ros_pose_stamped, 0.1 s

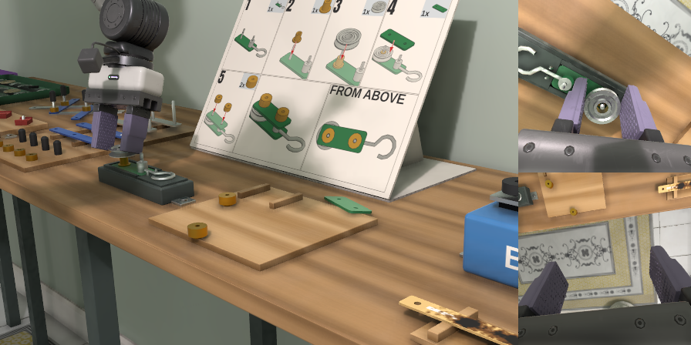R 446 36 306, -5 40 -92, 100 5 -3, 94. L 61 203 60, 13 -33 -93, -93 -36 0, 40. Camera 940 -272 291, -74 61 -28, 65 76 -4
right_pose: {position: {x: 0.4458, y: 0.0357, z: 0.3062}, orientation: {x: -0.676, y: -0.707, z: -0.131, w: 0.158}}
right_gripper: {position: 0.0940}
left_pose: {position: {x: 0.0614, y: 0.2027, z: 0.0601}, orientation: {x: 0.811, y: -0.556, z: 0.151, w: 0.101}}
left_gripper: {position: 0.0398}

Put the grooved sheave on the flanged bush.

left_pose: {position: {x: 0.0615, y: 0.2027, z: 0.0552}, orientation: {x: 0.811, y: -0.556, z: 0.151, w: 0.101}}
left_gripper: {position: 0.0007}
